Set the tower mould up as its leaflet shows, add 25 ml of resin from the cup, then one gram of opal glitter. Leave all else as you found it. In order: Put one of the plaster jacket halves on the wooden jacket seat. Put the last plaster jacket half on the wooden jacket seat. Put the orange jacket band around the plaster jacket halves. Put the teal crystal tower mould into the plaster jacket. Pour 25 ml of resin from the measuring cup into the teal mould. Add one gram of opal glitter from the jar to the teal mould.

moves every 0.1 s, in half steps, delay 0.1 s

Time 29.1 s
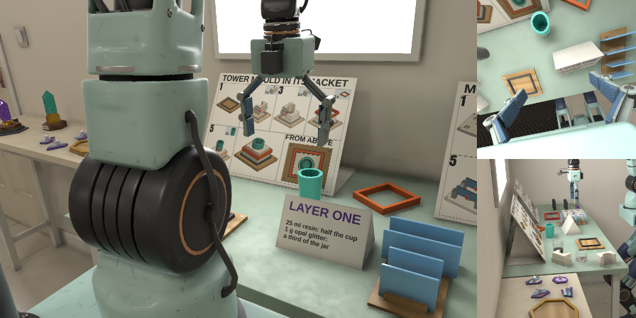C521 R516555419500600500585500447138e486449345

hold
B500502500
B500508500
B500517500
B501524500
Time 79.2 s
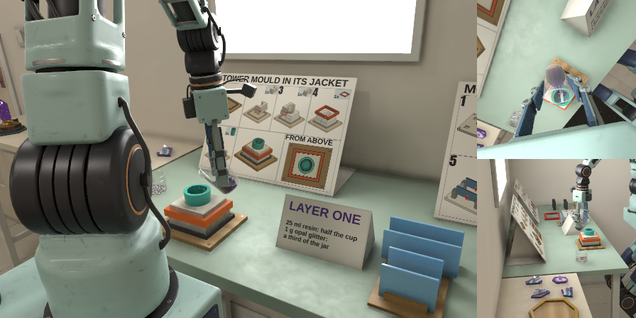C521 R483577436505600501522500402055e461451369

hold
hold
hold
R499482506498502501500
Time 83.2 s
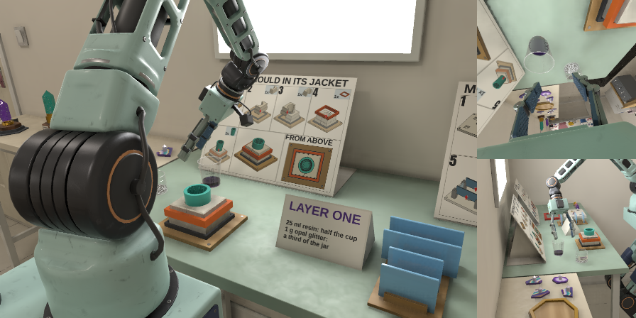C521 R461578482443578526460501408081e480471399

R406510474511522524500
R416526477512518521500
R447540483508512514500
R479550493
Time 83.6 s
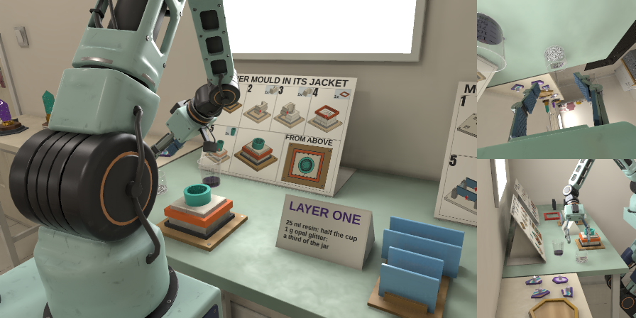C521 R442581477436565541447501415084e481467393

R496538498
hold
R500502500
hold
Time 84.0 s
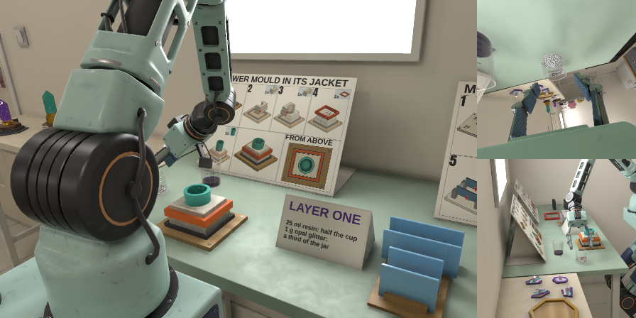C521 R441587476435564542446500416084e484471396

hold
R498510501
R494524505
R491534507
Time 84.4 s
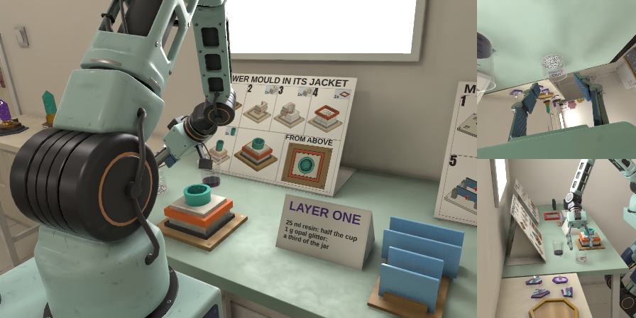C521 R441589477436564542446501416084e484471397

R488536507
R489536506
R492534506500500500464
R494522505
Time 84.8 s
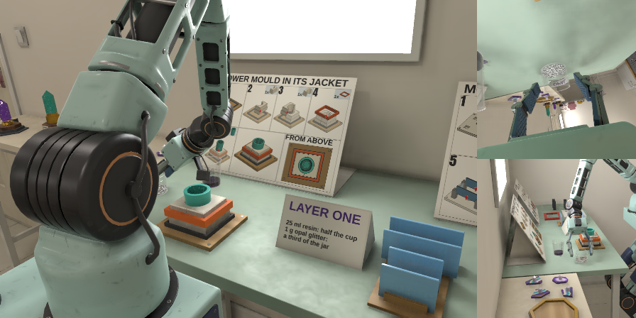C521 R438597478435564542446500416083e486477402

hold
R500500500
hold
hold
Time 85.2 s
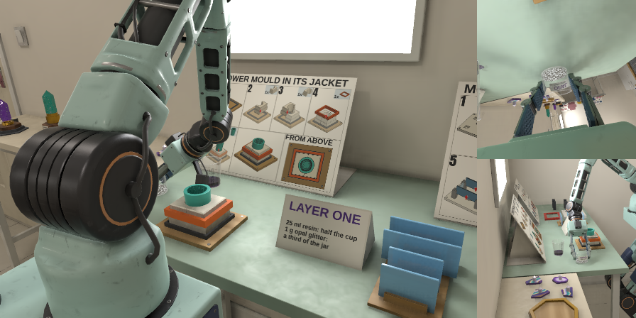C521 R437598479435564542446500416056e487479404

hold
R502486499
R504466495
R519452475493496488500
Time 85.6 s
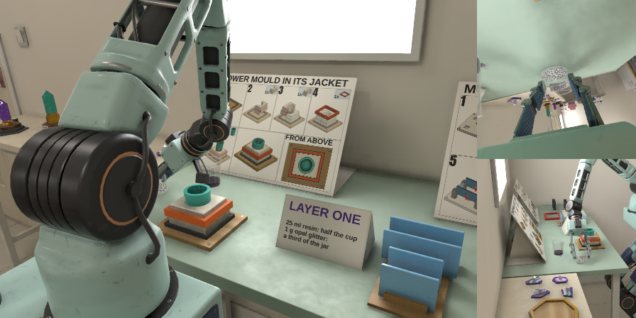C521 R438596479435564542446500416056e487478403

R538452455482492471500
R550452441475490461500
R557450433473490455500
R562448429474488454500
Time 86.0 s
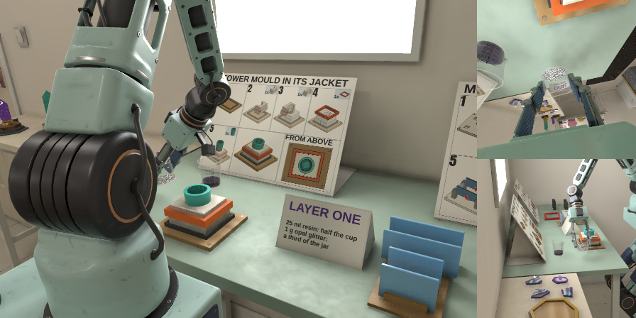C521 R446586468449581530451501413056e475465392

R562448429474488454500
R562448429474490454500
R563448428475490451500
R563448428476488450500
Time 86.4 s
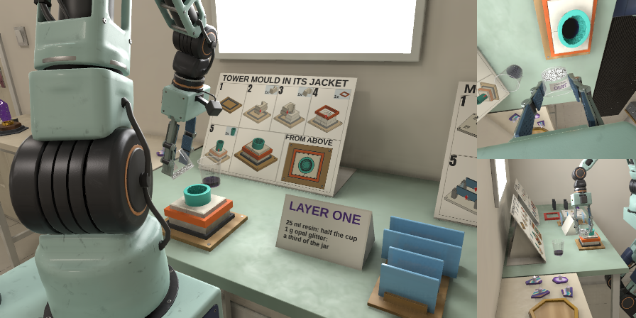C521 R459575453478597511458501409056e462455378

R564446430478488449500
R564446430478490449500
R563450431479490450500
R553486441484490457500
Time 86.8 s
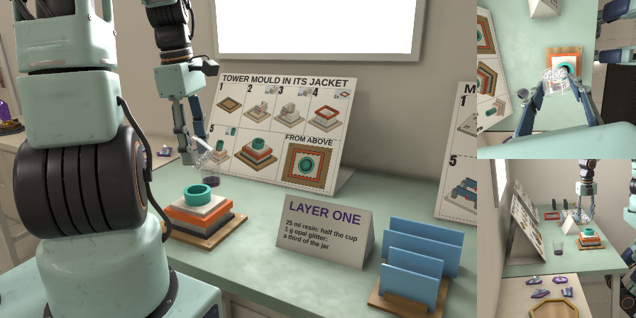C521 R473563438513599496466501406056e456450366

R538534461490494470500
R520560480492498483500
R508560491
R500538497
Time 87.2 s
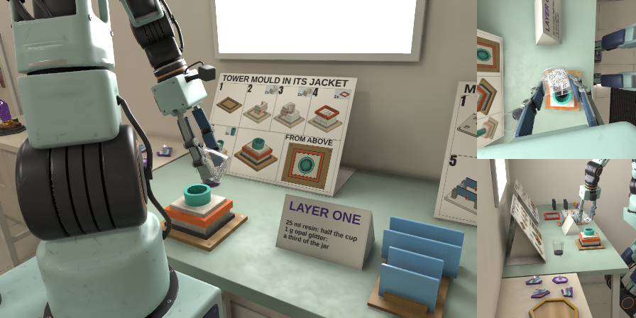C521 R480570430532594490469500405056e454450367

R500514500
R500502500
hold
hold
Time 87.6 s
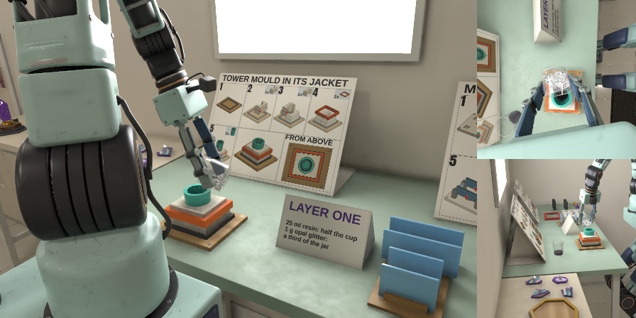C521 R480574430532594490469500405056e453452370

hold
hold
hold
hold
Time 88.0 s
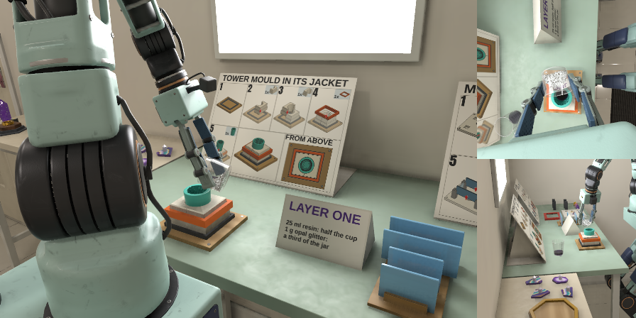C521 R480574430532594490469500405056e453451370

R494504502495500484500
R488510504491498469500
R485510507489498463500
R488504504487500464500
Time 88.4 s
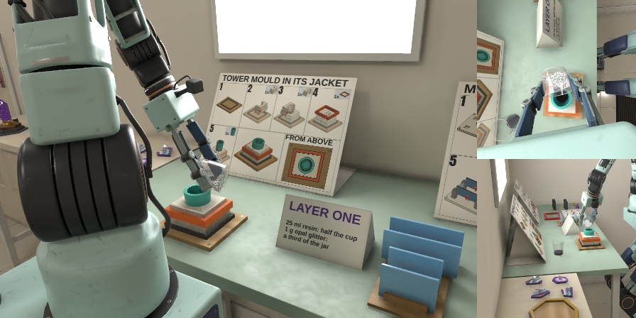C521 R478575431545588486470500405056e449453374

R491500505489500466500
R490500503489500466500
R490498503490500465500
R488496504490500465500
